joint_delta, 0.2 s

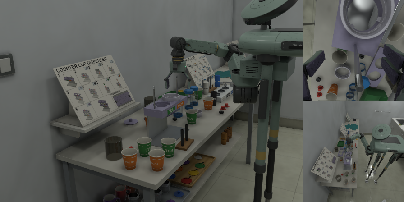R joints 67 110 -65 117 -60 101 -49, 603 -12 248, 1 1 -100, 96 29 1, 107. Torso joints 607. Base. Camera -186 1445 682, 53 -80 -29, -84 -54 -4

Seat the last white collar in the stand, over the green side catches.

R568475501508481516475505 B500500500
